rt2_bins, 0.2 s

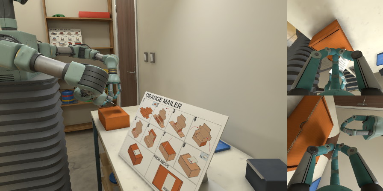R 458 89 158, 57 73 -39, 54 4 84, 0, tips 0 -11 145, 5 1 146, -6 2 146. L 501 204 144, -5 -26 -96, 100 6 -6, 0, tips 0 9 145, 7 -1 144, -5 -2 145. Base. Camera 355 -1090 451, 25 94 -23, 96 -27 -2

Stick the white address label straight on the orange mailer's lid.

0 128 128 119 128 140 127 252 128 128 128 128 128 128 128 128 128 128 120 126 128 134 156 255 128 135 131 136 124 134 120 124 134 128 128 128
